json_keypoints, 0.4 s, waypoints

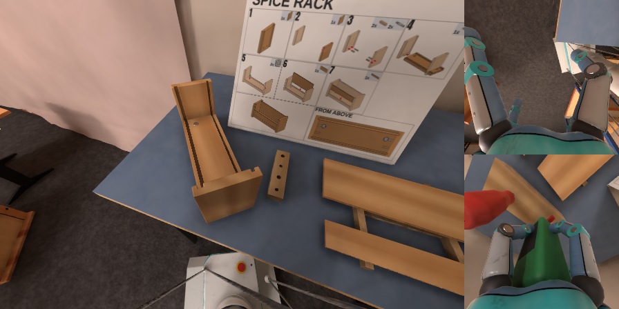R 186 -533 153, -3 1 -100, 90 -43 -3, 35, tips 0 -23 122, 24 0 122, 0 25 122, -24 0 122. L 299 337 206, 2 0 -100, 42 -91 1, 112, tips 0 63 123, 96 0 109, 0 -63 124, -95 0 109. Base. Head -5 52. Camera 151 -7 309, 61 -5 -79, -9 -100 0
{"right": {"points": [189.1, -535.0, 272.8, 160.9, -521.6, 153.7, 210.3, -545.1, 151.9], "thumb": [0.0, -23.3, 122.1], "index": [24.0, 0.0, 121.9], "middle": [0.0, 24.8, 121.7], "ring": [-24.2, 0.0, 121.8]}, "left": {"points": [296.1, 337.2, 326.2, 326.6, 276.7, 207.1, 271.2, 396.9, 205.4], "thumb": [0.0, 62.9, 123.1], "index": [96.0, 0.0, 108.7], "middle": [0.0, -62.9, 123.7], "ring": [-95.3, 0.0, 109.4]}, "base": [0.0, 0.0, 0.000], "head": [-0.089, 0.907]}

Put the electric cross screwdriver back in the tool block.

{"right": {"points": [189.6, -535.1, 272.6, 166.1, -524.0, 153.4, 205.8, -542.9, 152.0], "thumb": [0.0, -24.4, 122.1], "index": [24.1, 0.0, 123.0], "middle": [0.0, 24.9, 122.7], "ring": [-24.2, 0.0, 122.9]}, "left": {"points": [296.0, 337.3, 326.3, 326.7, 276.6, 207.2, 271.1, 397.2, 205.4], "thumb": [0.0, 62.7, 123.1], "index": [95.7, 0.0, 109.1], "middle": [0.0, -63.5, 123.5], "ring": [-97.0, 0.0, 107.8]}, "base": [0.1, 0.0, 0.000], "head": [-0.091, 0.908]}
